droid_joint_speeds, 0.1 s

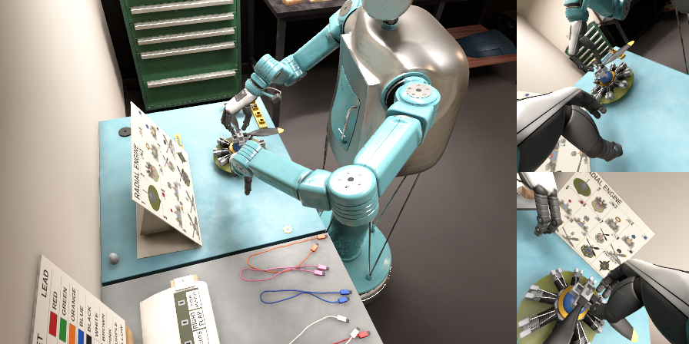R joints 40 18 -47 120 15 -100 45, 455 -66 130, 0 2 -100, 99 17 0, 23, tips 15 28 124, 21 66 126, 4 66 126. L joints 89 52 -100 104 101 -42 -33, 458 160 113, 0 0 -100, -26 97 0, 63, tips 15 -8 125, 22 -86 126, 4 -85 125. Torso joints 335. Base. Camera 509 935 962, -9 -69 -72, -99 11 2

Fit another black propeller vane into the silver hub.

[0.09, -0.04, 0.05, 0.05, 0.06, -0.15, -0.01, 0.76, 0.000, 0.000, 0.000, 0.000, 0.000, 0.000, 0.000, 0.000, 0.000, 0.00, 0.00, 0.00, 0.00, 0.00, 0.00, 0.00, 0.34, 0.000, 0.000, 0.000, 0.000, 0.000, 0.000, 0.000, 0.000, 0.000, 0.000, 0.000, 0.000, 0.00]
